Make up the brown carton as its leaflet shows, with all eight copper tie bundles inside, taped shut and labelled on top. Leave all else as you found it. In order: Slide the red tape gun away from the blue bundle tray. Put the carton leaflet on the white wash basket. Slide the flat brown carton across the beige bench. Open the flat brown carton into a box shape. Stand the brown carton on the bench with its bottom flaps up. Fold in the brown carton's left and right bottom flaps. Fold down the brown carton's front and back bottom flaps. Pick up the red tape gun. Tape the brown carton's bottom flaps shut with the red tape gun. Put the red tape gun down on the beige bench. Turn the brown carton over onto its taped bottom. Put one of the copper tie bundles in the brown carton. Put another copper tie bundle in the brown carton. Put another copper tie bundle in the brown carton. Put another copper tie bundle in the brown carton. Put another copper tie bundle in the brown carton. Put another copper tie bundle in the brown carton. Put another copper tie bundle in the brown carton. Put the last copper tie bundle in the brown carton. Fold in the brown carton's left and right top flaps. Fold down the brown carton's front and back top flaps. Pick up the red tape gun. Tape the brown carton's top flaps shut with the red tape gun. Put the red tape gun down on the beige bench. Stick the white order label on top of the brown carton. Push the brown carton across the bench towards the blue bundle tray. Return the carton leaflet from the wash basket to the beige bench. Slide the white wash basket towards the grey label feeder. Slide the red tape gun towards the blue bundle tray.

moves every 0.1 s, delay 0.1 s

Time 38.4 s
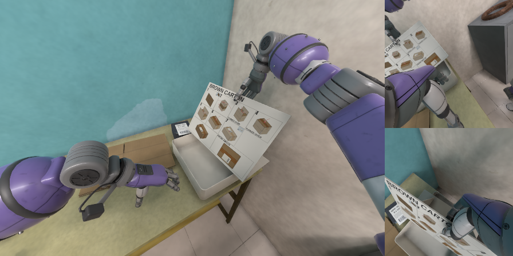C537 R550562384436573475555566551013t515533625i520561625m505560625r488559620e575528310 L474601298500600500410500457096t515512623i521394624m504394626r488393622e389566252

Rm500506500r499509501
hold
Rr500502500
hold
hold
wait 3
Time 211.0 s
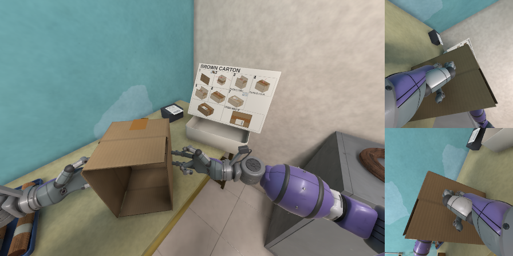C537 R489584307414486451449532580000t554591567i527646594m506533582r483647595e602580266 L435585299598491484482472406000t555409568i527354593m506467583r483349590e388578210

Ri498493508r499495505 Lr497499497
Rr498494506 Li499509511r496499499
R496494499495497501500i498497503r499494506 L504494501495504498500i498507509r496501501
R495484502489497500500r499496505 L504484504489504498500i498504505r497502503
R493475505483497499500i500499500r501497504 L503475507483505497500i498500501r501506509
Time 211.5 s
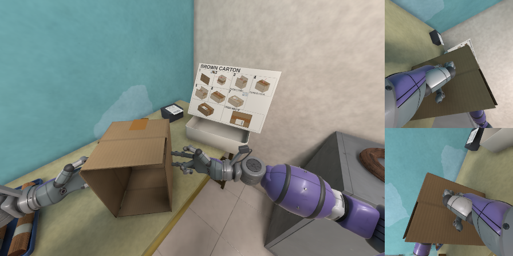C537 R489582307413484453450535579000t554591567i525643597m506533582r481643599e603579266 L435583300598490485482469407000t555409568i527355595m506467583r479349588e388577209

R493471508479498498500i502499500r503497504 L503472508479505496500i500497496r505509511
R493472511477498498500i504499501r505500501 L503472511477504495500i501496494r508508511
R493476513475498498500i505498502r506501499 L502475513475504495500i502498496r510510513
R492480515473499498500i503497504r505501499 L501479516474503494500r509511513
R491486516473499497500i500496506r501503496 L501485518473503494500i501502503
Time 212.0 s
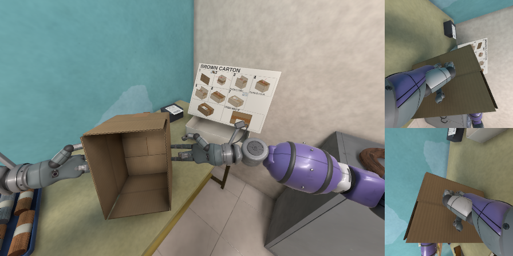C537 R487570314411473462454565561000t554591567i530644595m506533582r486646596e605566276 L434570306598481489479437425000t555409568i528351590m506467583r485350591e382566216

R491492517473499497500i495496505r496504494e489486520 L502491519474503493500i500501502r501509511
R491496518473499497500i491494508r491504494e487490520 L502495521474502493500i499501501r495512513
R491501519473499498500i488495506r487503494e485495518 L501500522474501493500i499501501r492512513
R490507519472498498500i489501498r488503494 L501505523474502493500i499502502r493511511
R490510519472498498500i492504493r500499502 L501508524475501492500i500505505r499509509
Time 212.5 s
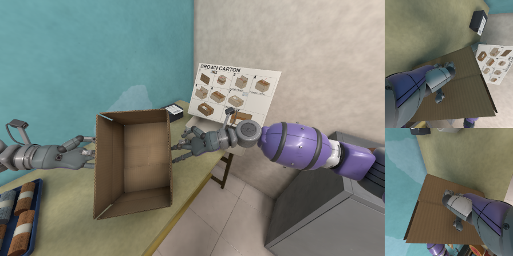C537 R485568325408467479462588528000t554591567i524645596m506533582r476651588e602557285 L432568316596473501475411461000t555410568i527354593m506467583r476355597e382564229

R491516520472498497500i498504494r507496507 L501515525474501492500i500507507r509506507
R491521520472498497500i505504494r510494509 L501520524475500493500i501506507r512504505
R491527520473499498500i510503495r513492512 L501526524475500493500r512503504
R492530519475500498500i512499499r513490513 L501530522477499494500i500502503r512503502
R493530517478500499500i510495506r511489513 L502530519479499494500i499499500r511502501
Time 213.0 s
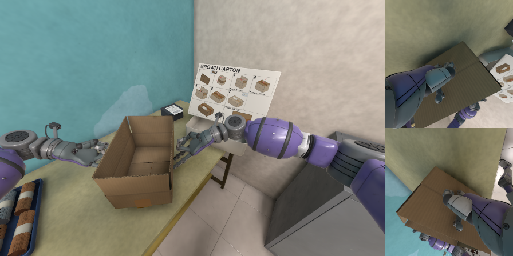C537 R482579336405470492471594485000t554591567i529652585m506533582r485652588e592559293 L430578328594469513468405503000t555409568i528360600m506467583r484356599e389566246

R495525513482501500500i500492511r504490512 L500525514484499495500i495496496r507501501
R499519510487501501500i493494509r495496505e486516501 L497519510488499495500i491496495r501502502
R506510507492502502500i492496506r488503496 L492511505492499496500i489496494r492505506
R513505505i495499502r487504495 L486506501i490496493r489506508
R514501503r487503494 L486501499i500496494r489505506
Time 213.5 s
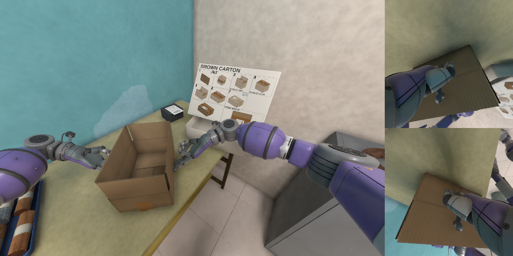C537 R483589342404472499474589463000t554591567i528643596m506533582r482645598e585564296 L427588334593469521464410524000t555409568i521355595m506467583r485357599e396567258

Rr498503495 Li506497497r496500499
R502500500r505499501 L498500500500500499500i508499499r502496495
Rr507498503 Li505501501r504495494
Li502503504r503495494
Rr502499502 Li501503504r501495494
